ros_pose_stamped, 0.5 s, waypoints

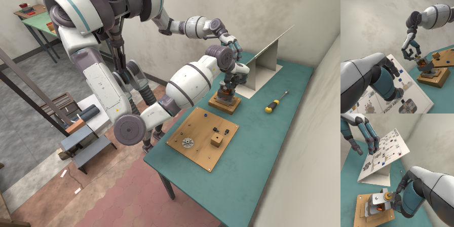R 608 186 951, 2 4 -100, 57 82 5, 0, tips 24 44 134, 27 71 136, 9 55 81. L 498 394 958, 53 -31 -79, -67 41 -61, 40, tips 21 -28 153, 30 -89 155, 6 -89 154. Base. Camera 802 -479 1524, -48 45 -76, 78 62 -12
right_pose: {position: {x: 0.6078, y: 0.1864, z: 0.9512}, orientation: {x: 0.300, y: 0.953, z: 0.023, w: 0.004}}
right_gripper: {position: 0.0000}
right_thumb: {thumb_x: 0.0241, thumb_y: 0.0439, thumb_z: 0.1336}
right_index: {index_x: 0.0274, index_y: 0.0709, index_z: 0.1362}
right_middle: {middle_x: 0.0088, middle_y: 0.0553, middle_z: 0.0807}
left_pose: {position: {x: 0.4982, y: 0.3937, z: 0.9581}, orientation: {x: -0.464, y: 0.824, z: -0.281, w: 0.163}}
left_gripper: {position: 0.0405}
left_thumb: {thumb_x: 0.0215, thumb_y: -0.0278, thumb_z: 0.1532}
left_index: {index_x: 0.0296, index_y: -0.0885, index_z: 0.1547}
left_middle: {middle_x: 0.0060, middle_y: -0.0888, middle_z: 0.1543}
base: {forward: 0.0000, left: 0.0000, turn_left: 0.000}

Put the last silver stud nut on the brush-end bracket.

right_pose: {position: {x: 0.6078, y: 0.1866, z: 0.9517}, orientation: {x: 0.300, y: 0.954, z: 0.024, w: 0.004}}
right_gripper: {position: 0.0093}
right_thumb: {thumb_x: 0.0241, thumb_y: 0.0370, thumb_z: 0.1336}
right_index: {index_x: 0.0257, index_y: 0.0787, index_z: 0.1351}
right_middle: {middle_x: 0.0088, middle_y: 0.0547, middle_z: 0.0911}
left_pose: {position: {x: 0.4982, y: 0.3936, z: 0.9582}, orientation: {x: -0.463, y: 0.824, z: -0.281, w: 0.163}}
left_gripper: {position: 0.0409}
left_thumb: {thumb_x: 0.0216, thumb_y: -0.0274, thumb_z: 0.1533}
left_index: {index_x: 0.0296, index_y: -0.0884, index_z: 0.1543}
left_middle: {middle_x: 0.0055, middle_y: -0.0887, middle_z: 0.1544}
